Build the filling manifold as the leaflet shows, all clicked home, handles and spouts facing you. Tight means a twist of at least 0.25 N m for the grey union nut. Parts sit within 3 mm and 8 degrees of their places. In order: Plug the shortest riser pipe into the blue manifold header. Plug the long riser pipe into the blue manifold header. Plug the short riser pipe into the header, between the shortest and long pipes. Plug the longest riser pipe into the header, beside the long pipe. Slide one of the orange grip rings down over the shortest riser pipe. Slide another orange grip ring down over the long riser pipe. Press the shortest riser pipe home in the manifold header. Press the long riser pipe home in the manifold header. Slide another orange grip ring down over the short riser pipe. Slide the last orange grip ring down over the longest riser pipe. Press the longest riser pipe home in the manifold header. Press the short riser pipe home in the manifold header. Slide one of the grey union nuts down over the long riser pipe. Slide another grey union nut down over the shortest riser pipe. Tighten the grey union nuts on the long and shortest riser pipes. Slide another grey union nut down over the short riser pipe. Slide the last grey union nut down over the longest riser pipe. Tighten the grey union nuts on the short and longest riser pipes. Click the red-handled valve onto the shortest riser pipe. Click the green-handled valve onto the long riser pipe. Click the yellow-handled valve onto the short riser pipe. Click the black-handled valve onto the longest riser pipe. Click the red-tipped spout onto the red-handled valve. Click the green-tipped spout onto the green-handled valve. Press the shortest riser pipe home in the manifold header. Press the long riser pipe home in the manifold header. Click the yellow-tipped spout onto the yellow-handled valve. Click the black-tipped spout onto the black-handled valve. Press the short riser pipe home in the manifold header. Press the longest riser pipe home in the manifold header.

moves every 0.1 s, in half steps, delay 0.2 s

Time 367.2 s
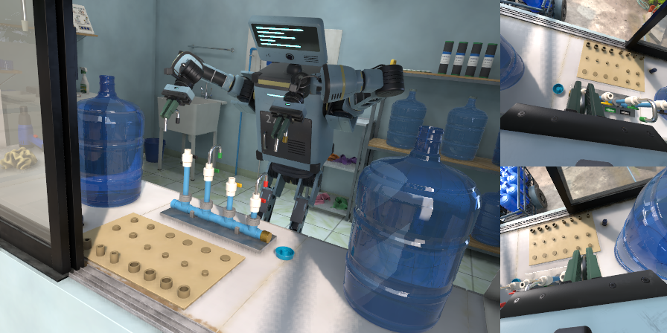C516 R426553571468574441413501549011e423506676 L524553533467574441413500549011e620501566

B490494500
hold
hold
hold
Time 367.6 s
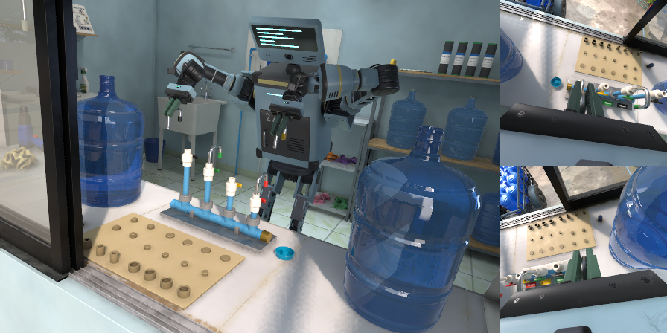C516 R425553580468574441413501549011e423506686 L524553541467574441413500549011e620501576

hold
hold
hold
hold
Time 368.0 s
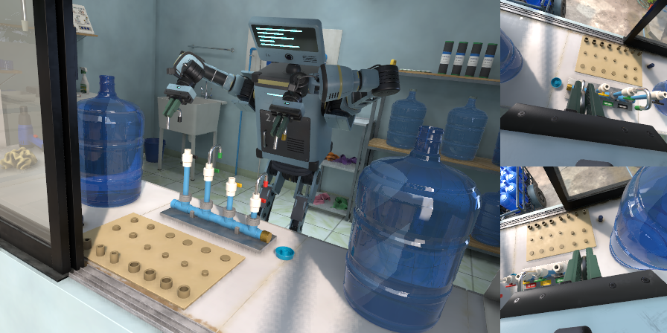C516 R426553579468574441413501549011e423506686 L524553540467574442413500549011e620501576

hold
R513504491 L490506498
R530508480502500499500 L477514498
R553516462 L459528494502500499500
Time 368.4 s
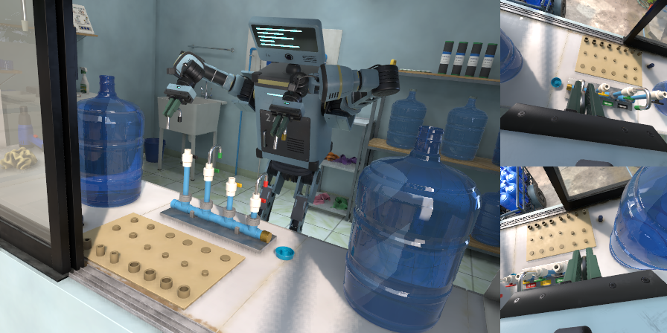C516 R426553579468574441413501549011e423506686 L524553540467574442413500549011e620501576

R569522450504500498500e536496430 L444538490
R567528450504502500500e538498434 L433546491501500497500
R554526461e532502448 L427548492
R532526479 L425550493502500499500
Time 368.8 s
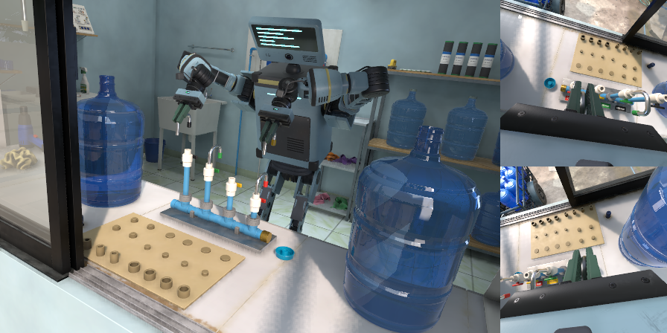C516 R438557570468576443413500549011e428506676 L514560539468575442413500549011e610503574

R512514492 L429544493
R504508498 L446540496
L462536497500500500500
L481526498e475508504
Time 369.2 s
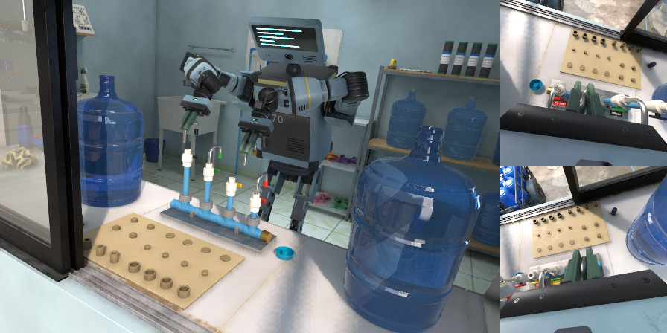C516 R444562566468576443413500549011e433507668 L498571538469576443413501549011e593509573

L493514499e487502502
L500504500
hold
hold
